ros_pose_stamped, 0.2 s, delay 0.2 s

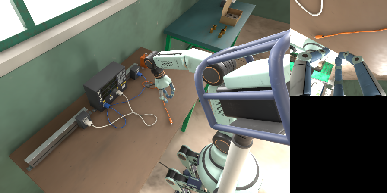R 341 -92 100, -45 -3 -89, 5 -100 1, 19, tips 0 -36 147, 7 4 147, -8 4 147. Base. Camera 92 557 885, 35 -55 -76, -84 -55 1
pose: {position: {x: 0.3407, y: -0.0919, z: 0.1001}, orientation: {x: 0.972, y: 0.025, z: -0.233, w: 0.011}}
gripper: {position: 0.0189}
thumb: {thumb_x: 0.0000, thumb_y: -0.0357, thumb_z: 0.1466}
index: {index_x: 0.0073, index_y: 0.0036, index_z: 0.1471}
middle: {middle_x: -0.0076, middle_y: 0.0039, middle_z: 0.1468}
base: {forward: 0.0000, left: 0.0000, turn_left: 0.000}

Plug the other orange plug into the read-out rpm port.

pose: {position: {x: 0.3118, y: -0.0646, z: 0.0960}, orientation: {x: 0.964, y: -0.123, z: -0.233, w: -0.029}}
gripper: {position: 0.0181}
thumb: {thumb_x: 0.0000, thumb_y: -0.0362, thumb_z: 0.1461}
index: {index_x: 0.0068, index_y: 0.0035, index_z: 0.1471}
middle: {middle_x: -0.0074, middle_y: 0.0038, middle_z: 0.1465}
base: {forward: 0.0002, left: -0.0001, turn_left: 0.000}
